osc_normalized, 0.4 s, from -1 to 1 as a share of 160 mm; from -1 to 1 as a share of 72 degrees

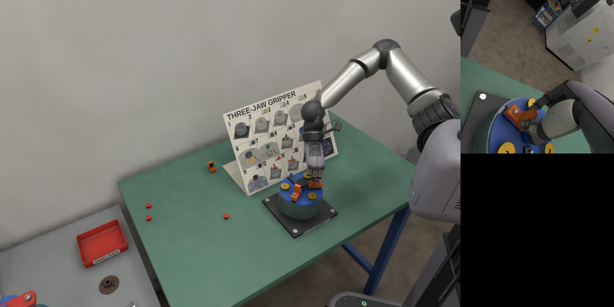R 357 -109 997, 1 -2 -100, -24 97 -2, 7, tips 13 25 104, 14 50 105, 6 38 52, -8 36 47. Base. Camera 373 659 1721, 24 -73 -64, -96 -27 -5

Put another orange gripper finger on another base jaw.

[0.001, 0.003, -0.025, 0.000, 0.000, 0.000, 0.86, -0.008, -0.097, 0.030, -0.013, 0.095, 0.038, 0.000, 0.000, 0.000, 0.000, 0.000, 0.000, 0.000, 0.000, 0.000]
